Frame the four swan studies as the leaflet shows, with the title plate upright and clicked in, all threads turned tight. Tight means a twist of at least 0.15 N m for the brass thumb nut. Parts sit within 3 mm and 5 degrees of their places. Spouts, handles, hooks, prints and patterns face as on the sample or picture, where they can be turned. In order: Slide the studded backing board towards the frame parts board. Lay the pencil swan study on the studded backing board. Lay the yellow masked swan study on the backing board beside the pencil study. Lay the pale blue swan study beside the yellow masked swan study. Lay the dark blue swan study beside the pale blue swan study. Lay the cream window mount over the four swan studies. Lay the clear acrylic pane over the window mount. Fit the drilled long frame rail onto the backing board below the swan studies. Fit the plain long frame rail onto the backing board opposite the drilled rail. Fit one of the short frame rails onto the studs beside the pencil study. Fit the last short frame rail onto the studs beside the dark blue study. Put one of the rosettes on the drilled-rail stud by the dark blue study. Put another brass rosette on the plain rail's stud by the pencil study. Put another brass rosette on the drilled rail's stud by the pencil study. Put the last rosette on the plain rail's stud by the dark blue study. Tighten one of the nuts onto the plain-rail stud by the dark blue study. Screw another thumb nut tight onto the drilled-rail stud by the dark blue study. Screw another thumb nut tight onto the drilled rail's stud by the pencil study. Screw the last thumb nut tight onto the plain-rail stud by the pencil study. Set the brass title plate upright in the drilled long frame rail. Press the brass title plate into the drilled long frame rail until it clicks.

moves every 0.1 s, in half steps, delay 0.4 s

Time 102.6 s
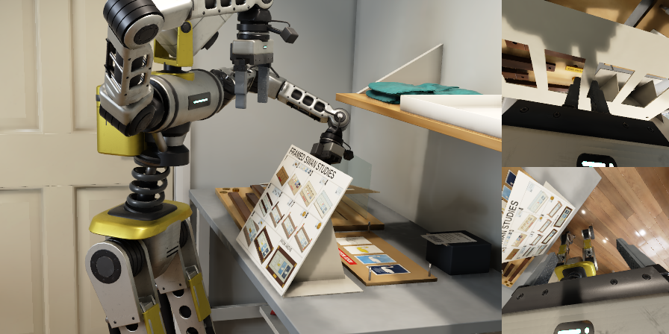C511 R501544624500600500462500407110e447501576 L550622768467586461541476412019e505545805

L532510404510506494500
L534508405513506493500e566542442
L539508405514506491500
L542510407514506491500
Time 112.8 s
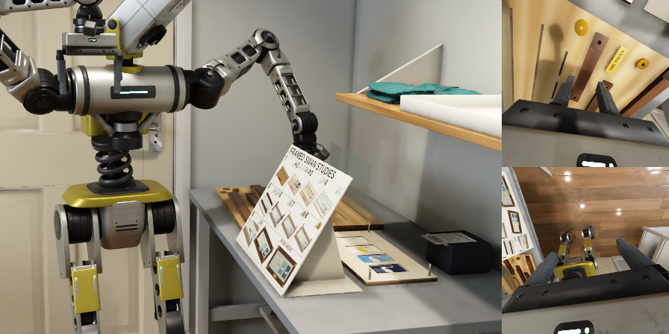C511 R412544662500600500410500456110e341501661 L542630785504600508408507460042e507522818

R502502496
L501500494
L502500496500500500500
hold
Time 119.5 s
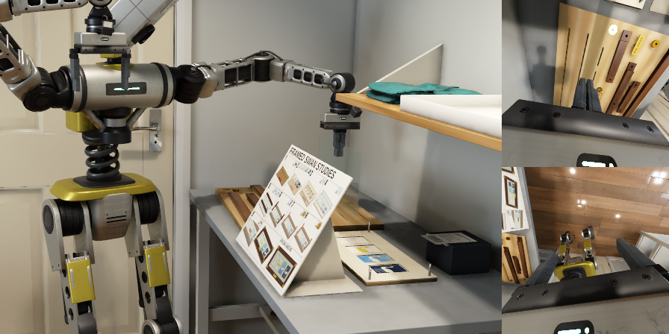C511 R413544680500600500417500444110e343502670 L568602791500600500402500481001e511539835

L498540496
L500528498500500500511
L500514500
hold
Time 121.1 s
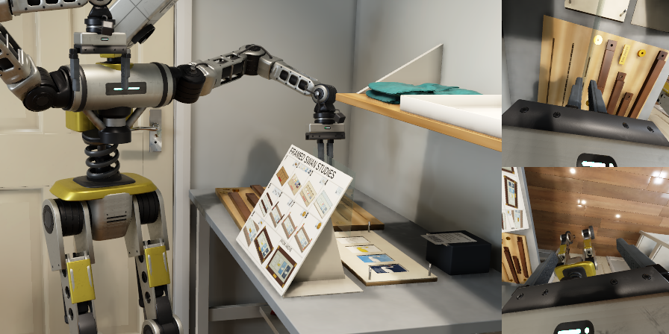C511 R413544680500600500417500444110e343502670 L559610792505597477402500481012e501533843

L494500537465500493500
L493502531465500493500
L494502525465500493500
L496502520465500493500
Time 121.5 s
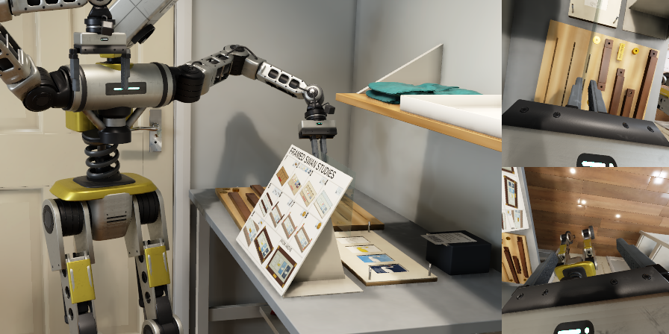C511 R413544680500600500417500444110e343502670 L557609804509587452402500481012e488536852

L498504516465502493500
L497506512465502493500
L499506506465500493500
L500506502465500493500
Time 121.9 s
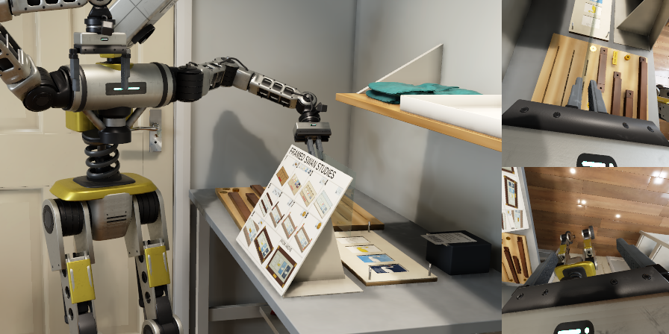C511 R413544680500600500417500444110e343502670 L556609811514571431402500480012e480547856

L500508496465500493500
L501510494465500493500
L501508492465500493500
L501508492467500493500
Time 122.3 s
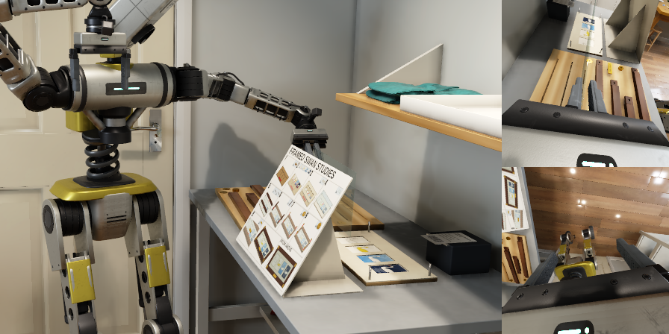C511 R413544680500600500417500444110e343502670 L555610814516549414402500481012e478559856

L501508492469500493500
L501508494471500495500
L502506496480500496500
L500504496486500497500
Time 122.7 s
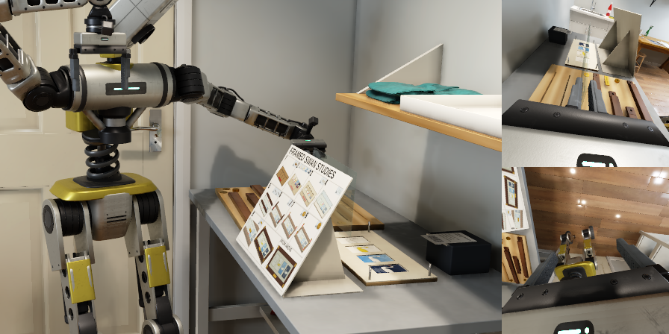C511 R413544680500600500417500444110e343502670 L556612813518524405402500481012e480572853

hold
hold
hold
L500500500500500500487
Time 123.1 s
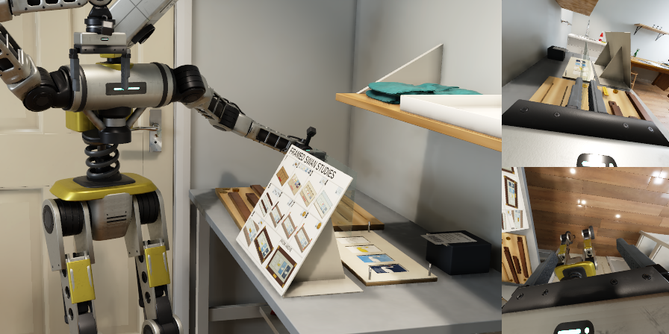C511 R413544680500600500417500444110e343502670 L556613811519503402402500481012e482581848

hold
hold
hold
hold
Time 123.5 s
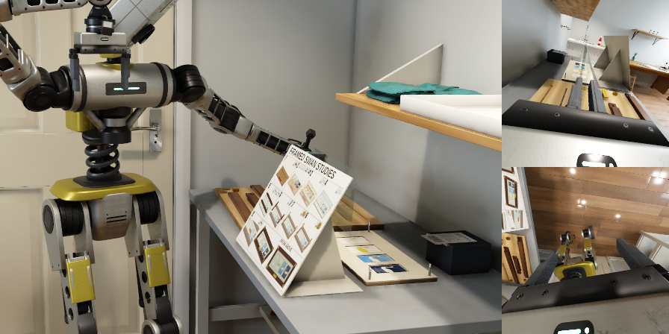C511 R413544680500600500417500444110e343502670 L556613811519500402402500481012e483583847

hold
L500482500
L502460498500500502500
L507438487501500506500
L512428475499498514500
L515432466498496524500
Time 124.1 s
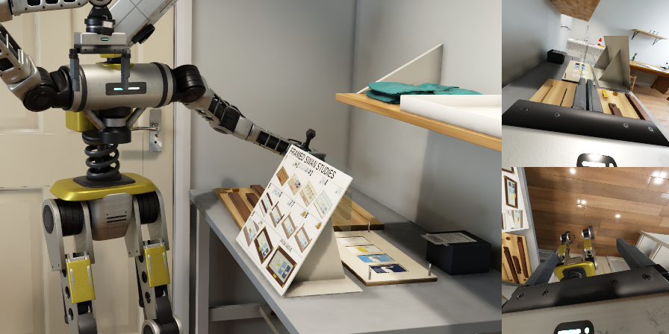C511 R413544680500600500417500444110e343502670 L556613811519500402402500481002e483583847

L519442464499494532500
L522448460500494536500
L525452451500494536500
L528456443499494534500
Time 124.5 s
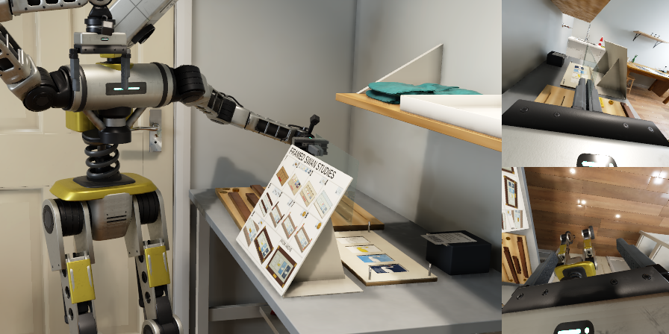C511 R413544680500600500417500444110e343502670 L558600807520504402402492480002e479576852

L530460437499496534500
L533464430500496536500
L535470424498494536500e547474483
L538476416498494536500e552480477
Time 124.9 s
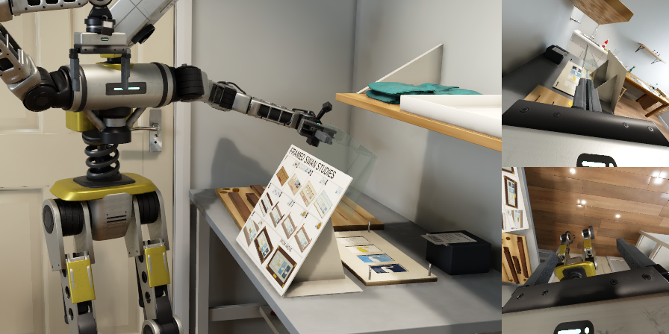C511 R413544680500600500417500444110e343502670 L563590798523511403409467475002e480565855

L539482410498494536500
L539492406498494536500
L539500404495494535500
L536512402495494535500
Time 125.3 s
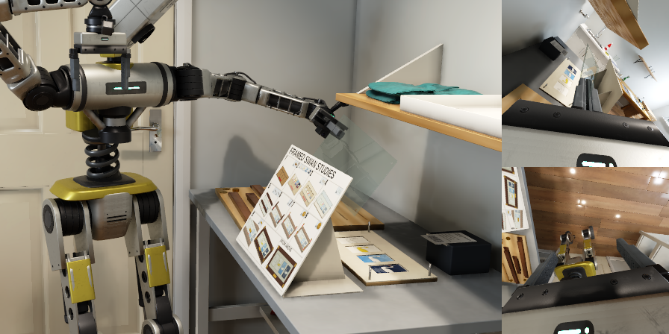C511 R413544680500600500417500444110e343501670 L570583782523518404422444471002e488557853

L535522404495494535500
L529536409494494537500
L526548415491494535500
L519562426491492535500
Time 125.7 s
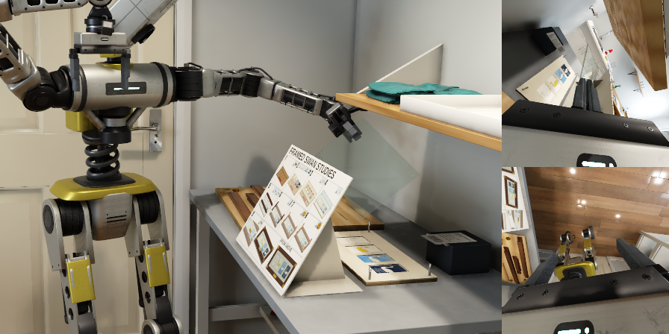C511 R413544680500600500417500444110e343502670 L579582761522523405441425469002e502552845

L512574439491492535500
L504586457491490533500
L495592472489490533500
L489590489487490529500
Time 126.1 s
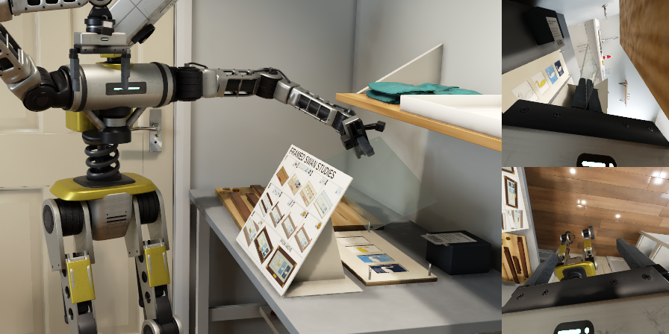C511 R413544680500600500417500444110e343502670 L585591741520524405465411471002e516551831

L484582500488490525500
L486562505492492519500
L490538505493496513500
L496518502
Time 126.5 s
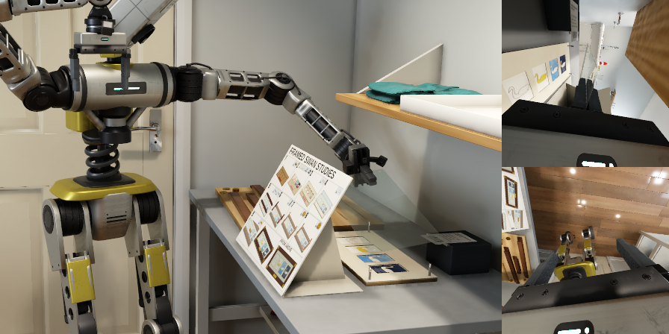C511 R413544680500600500417500444110e343502670 L585610733521522405491403476002e524553816

L498504500
hold
L500496500498500500500
hold
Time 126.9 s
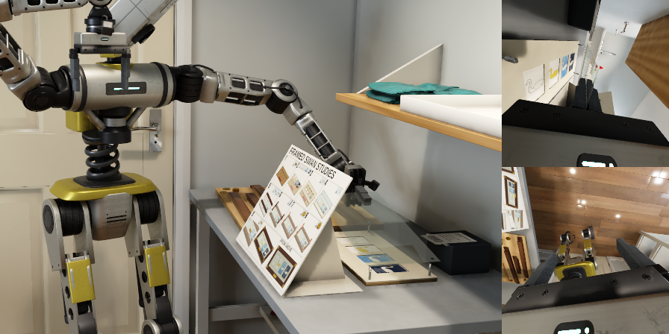C511 R413544680500600500417500444110e343502670 L583622734523519405504402481002e526559810

L500498500496500500500
hold
hold
hold
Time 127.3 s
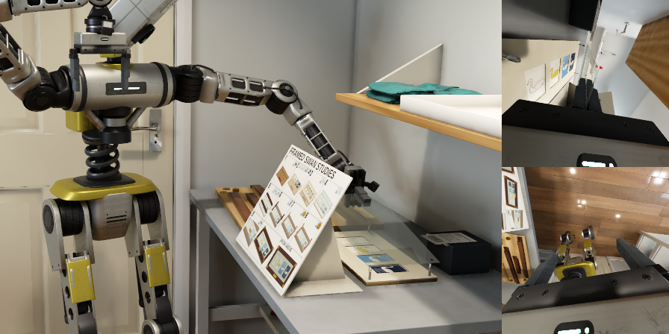C511 R413544680500600500417500444110e343502670 L582622734523520405504402481002e526560810

hold
hold
L498496500
hold
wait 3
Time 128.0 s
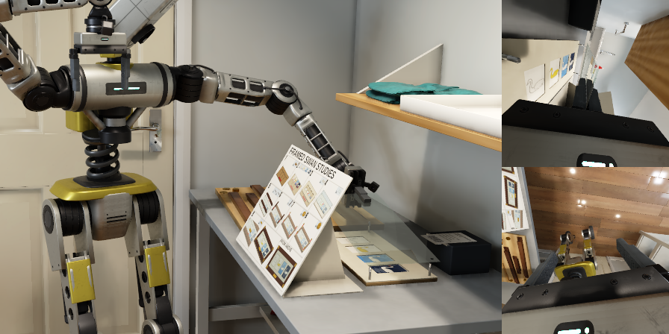C511 R413544680500600500417500444110e343502670 L582622734523519404504402482002e526560809

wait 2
L498506504
L497514506
L498514504
L500510500
L500508500
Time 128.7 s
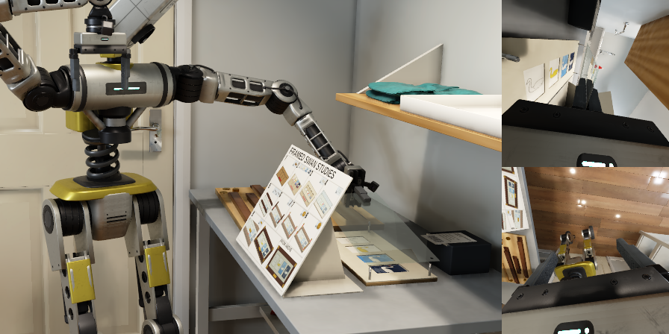C511 R413544680500600500417500444110e343502670 L582622734523519404504402482002e526560810

L498512500
L498518500
L500524500
L500524500500500502500
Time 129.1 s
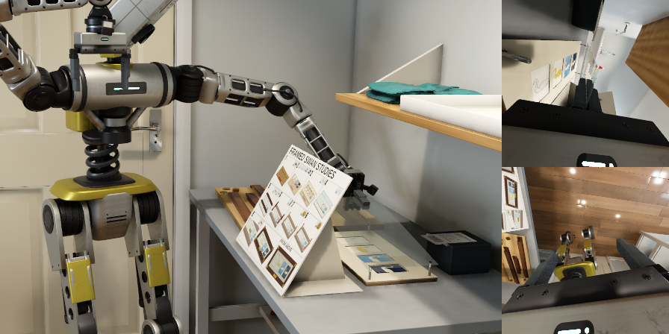C511 R413544680500600500417500444110e343502670 L582625734523519404504402482002e526561808

L500518498
L500508500
L500502500
hold
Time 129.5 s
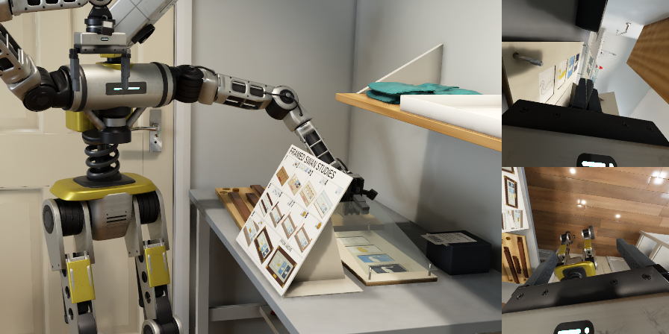C511 R413544680500600500417500444110e343502670 L582629735523519404504402482002e526564806

hold
hold
L498498500500500500512
hold
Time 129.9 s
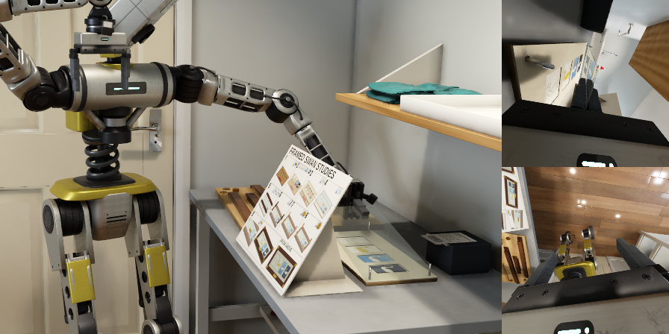C511 R413544680500600500417500444110e343502670 L582632734523519405505402481002e526566804

hold
hold
L500500500500500500508
L500500502
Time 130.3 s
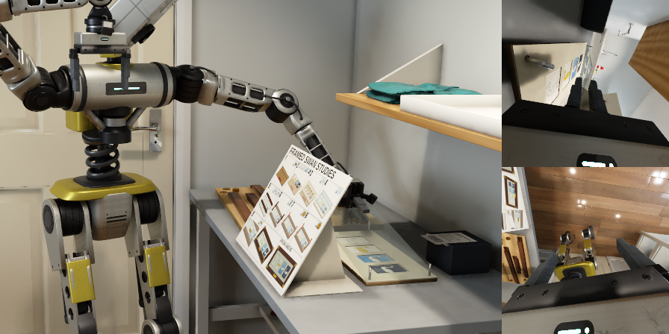C511 R413544680500600500417500444110e343502670 L582631734523519405505402481014e526566804

L500500502502500500509
hold
L500500502502500500508
hold
L500500502502500502508
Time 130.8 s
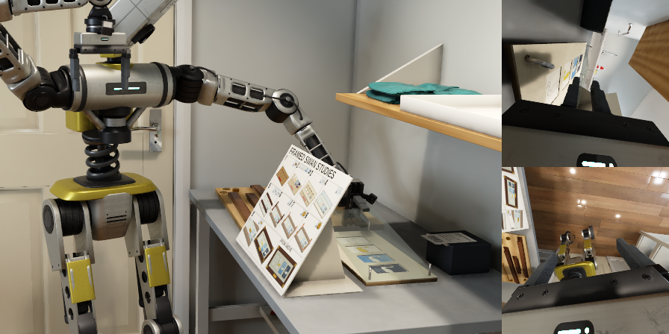C511 R413544680500600500417500444110e343502670 L582632734523519405505402481022e526566805

hold
L498500502502500500508
L498500502
L500498502500500500508
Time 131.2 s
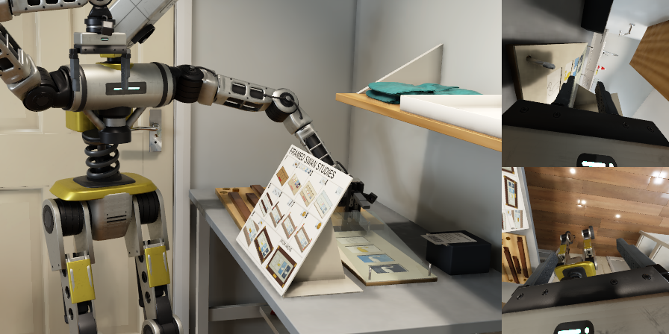C511 R413544680500600500417500444110e343502670 L582632735523520405505402480039e526565805

L500500502
L500500502502500500509
L500500502
L500500502502500502508
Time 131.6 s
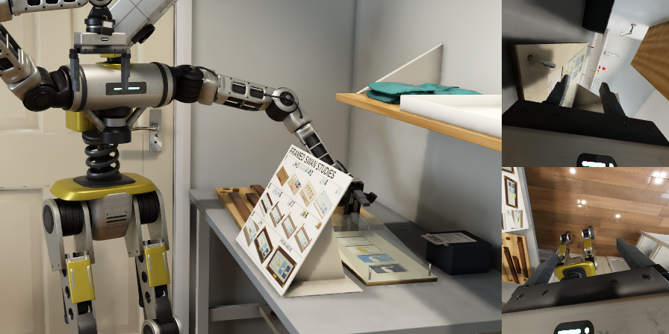C511 R413544680500600500417500444110e343502670 L582632735523522405505402479055e526565806

hold
L498500502502500500508
hold
L498500504502500500508
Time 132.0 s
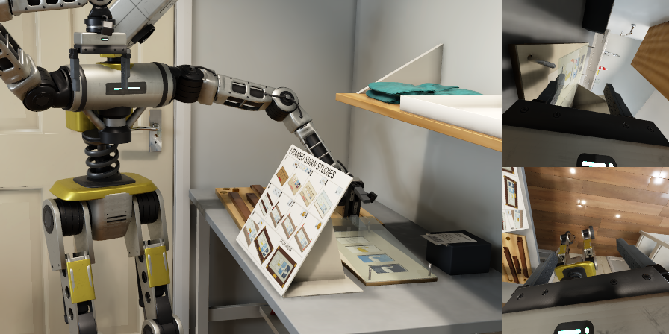C511 R413544680500600500417500444110e343502670 L582632735523522405505402478073e526564806

L499500506504500502500
L499500508504500502500
L497500510506500501500
L497502514506500501500
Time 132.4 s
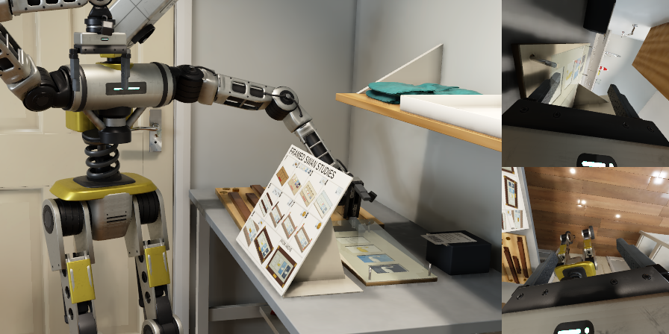C511 R413544680500600500417500444110e343502670 L582632736523523405505403477089e526564806

L497500514506500501500
L495502515506500501500
L497500514506500501500
L497500510504500502500
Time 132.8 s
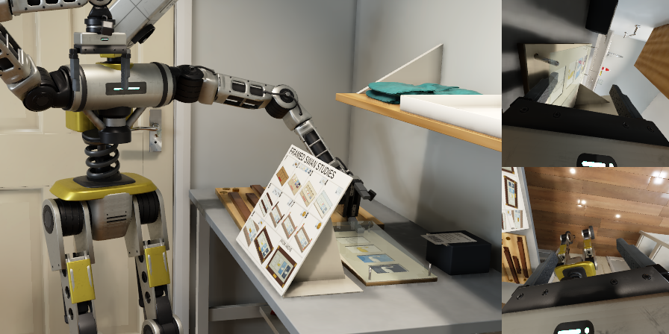C511 R413544680500600500417500444110e343502670 L581632737522527406506404474097e526562808

hold
hold
hold
L497502510504500502500
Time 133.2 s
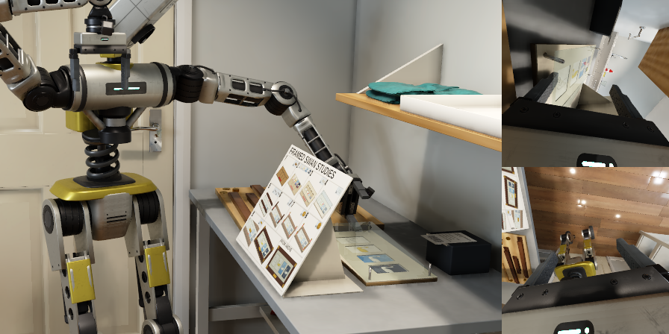C511 R413544680500600500417500444110e343502670 L580632741522531408507405470097e525560811

L494502521508500501500
L492502525508500501500
L495502527506500501500
L495500527504500502500
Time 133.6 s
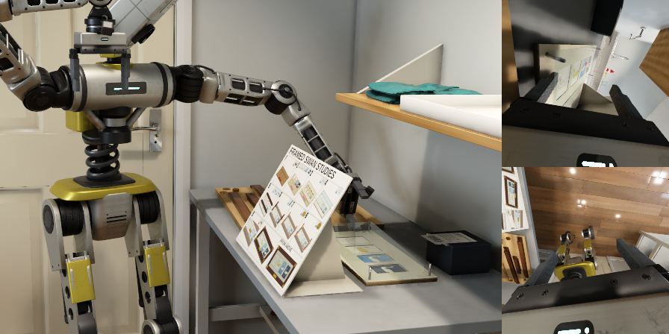C511 R413544680500600500417500444110e343502670 L580632741522532408508405469097e525560811

L493498529
L493496529
L493496527
L495496515
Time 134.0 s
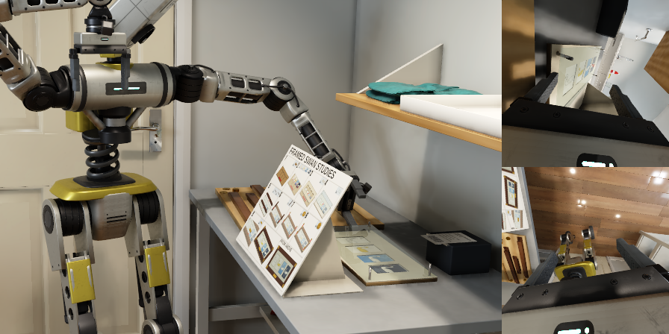C511 R413544680500600500417500444110e343502670 L579633747522537410509407464097e524558815

hold
hold
hold
hold
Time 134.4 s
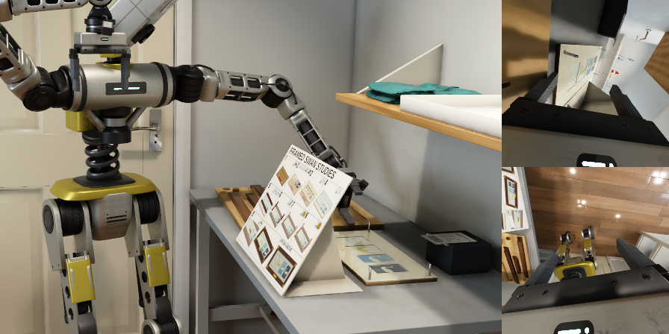C511 R413544680500600500417500444110e343502670 L577632753522538410509407463097e522556819

hold
L500502500
hold
L500502502
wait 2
L499480508
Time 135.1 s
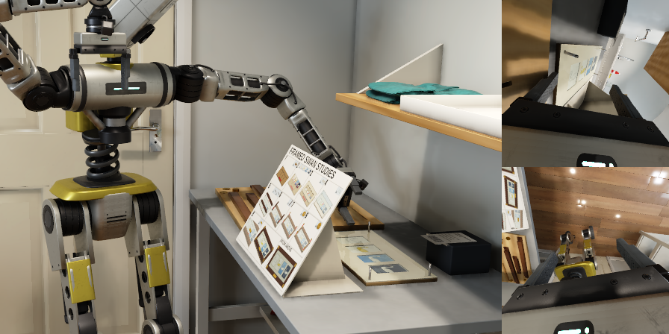C511 R413544680500600500417500444110e343502670 L577632753522538410509407463097e522556820

L495460515502502500500
L484458522508512499500
L474470523514524497500
L470484525518530496500
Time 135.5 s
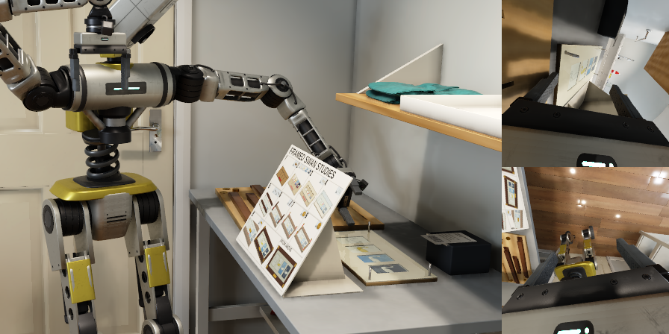C511 R413544680500600500417500444110e343502670 L577632753522538410509407463097e522556819

L468492523520530496500
L468494523520530496500
L466496523520532496494
L468496525522532496500
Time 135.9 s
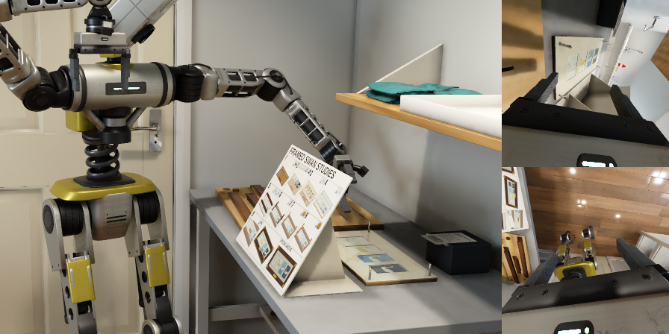C511 R413544680500600500417500444110e343502670 L574624758512544411503410456097e518552827

L468496525521530494484
L466496525521530494500
L467496527521530492483
L469496527521530492500
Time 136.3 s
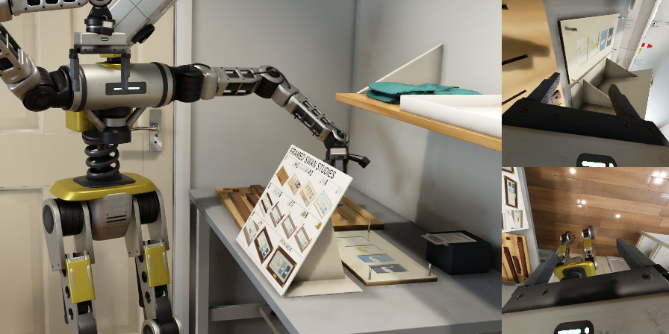C511 R413544680500600500417500444110e343502670 L567623763494557418489418444091e516550830

L469496531521530492485
L469498531519530492500
L467498531519530490493
L467496531519530490500
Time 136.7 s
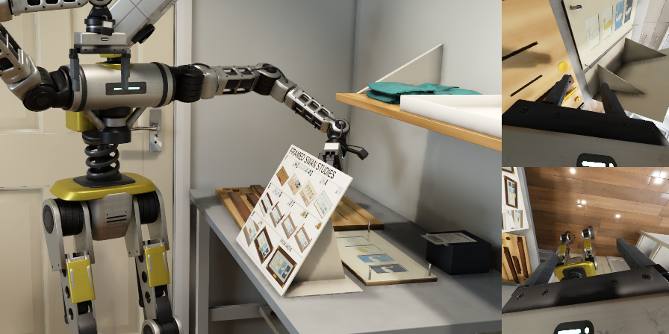C511 R413544680500600500417500444110e343502670 L560622768481570431471429436058e514548833

L469496531519530490500
L469498533519530490500
L469500535519530488500
L470500537519530488500
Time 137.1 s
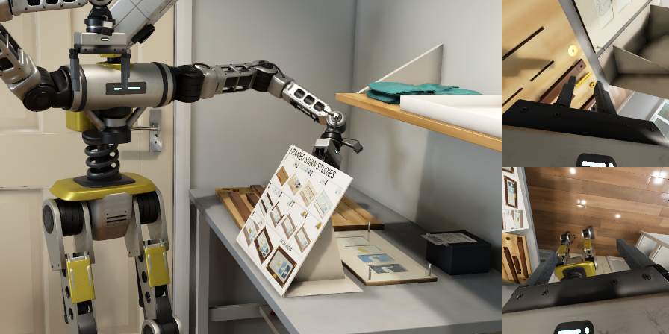C511 R413544680500600500417500444110e343502670 L553621775472581448452441435036e511546836

L468500537519530488500e480490518
L468502537517530486500e480494518
L470504539517530486500
L468504543515532488500
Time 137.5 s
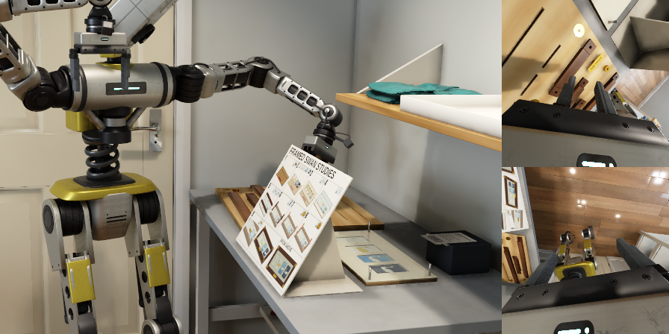C511 R413544680500600500417500444110e343502670 L546621783470589467433455441036e508543839

L468506543515532488500
L468508545515532486500
L469510547513532487500
L467512550511532487500
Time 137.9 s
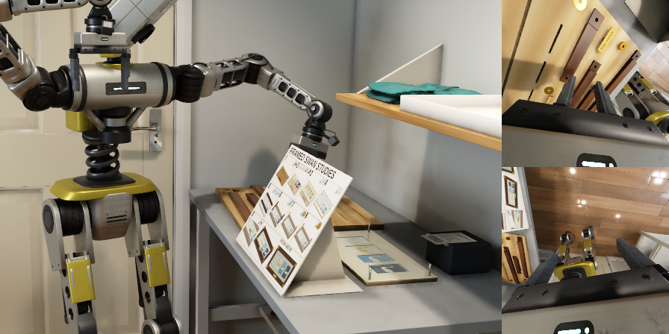C511 R413544680500600500417500444110e343501670 L539621791474595485417470453036e504541842

L465516552511532487500
L465520556509532485500e458476518
L464524558507532487500e456478518
L464526558505532489500e457478516
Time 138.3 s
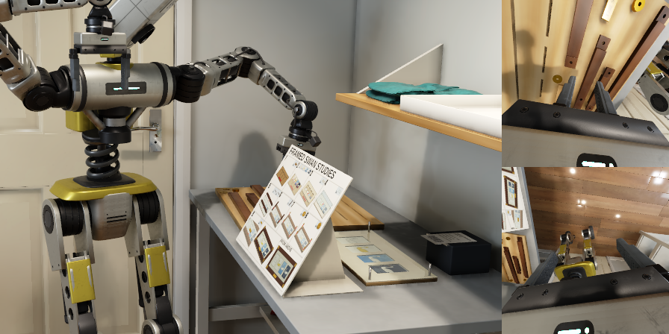C511 R413544680500600500417500444110e343501670 L532623801482598501405483473036e498536846

L467526554505530489500e463478512
L474522543503522492500e473484507
L481514530502514496500e480490504
L491506515
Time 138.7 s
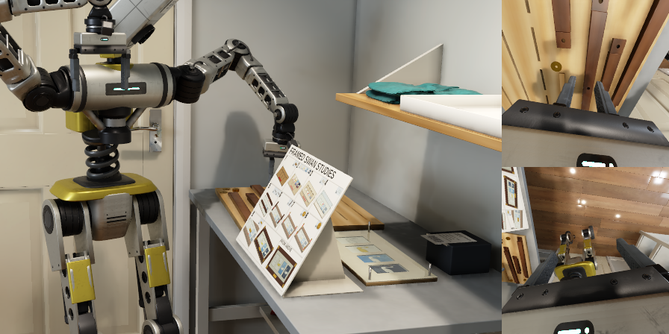C511 R413544680500600500417500444110e343502670 L524627813493599509400494496036e489531850

L498502504500502500500
hold
L500500500
B501500499
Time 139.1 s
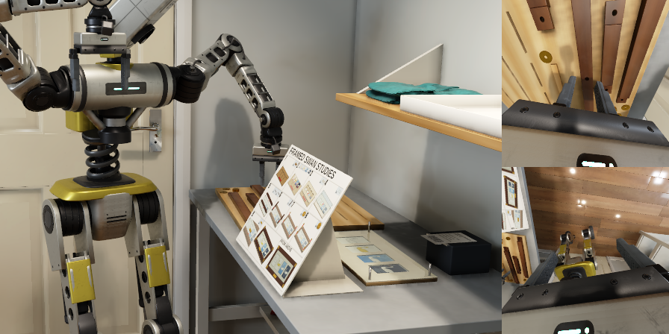C511 R413544680500600500417500444110e343502670 L519632822500599512401499511036e483527852

B506500496
B516500491
B527500484
B537499477
B546499472
B554498467
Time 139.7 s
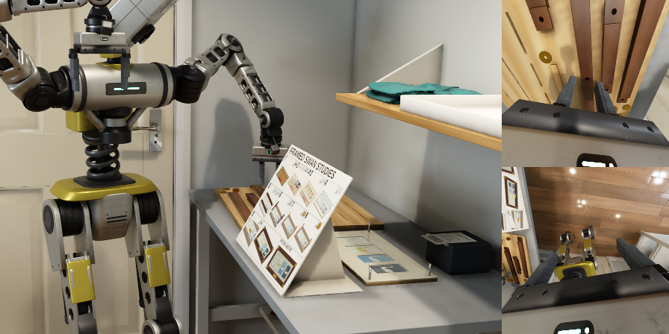C511 R413544680500600500417500444110e343502669 L520632821500599512401499512036e483527851

L502500498 B560498463
B564498461
L500500498 B567498460
R498500501 B567497459
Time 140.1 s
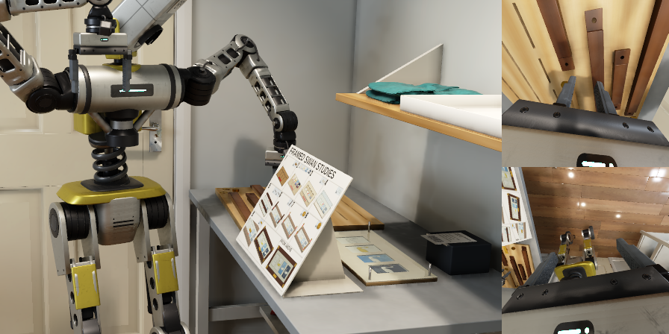C511 R416544667500600500414500449110e345502661 L531632801501599512402499518036e497527833

B565497460
B561498462
B556498466
B549498470
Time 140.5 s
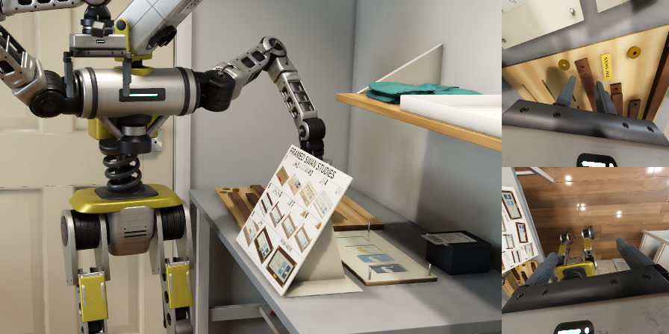C511 R419544642500600500408500460110e348502645 L549632762502599511404499529036e518527798

B540499475
B530500481
B520500488
R502498504 L500500504 B509500495
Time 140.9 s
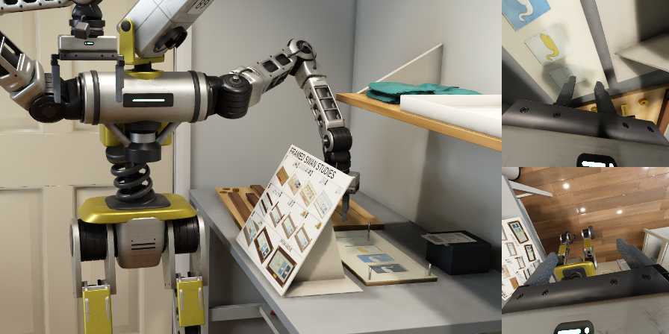C511 R418544618500600500404500471110e348502629 L561632721503599511408498540036e535527761

B502500502
B500500511
B501500520
R501502497 B503500529
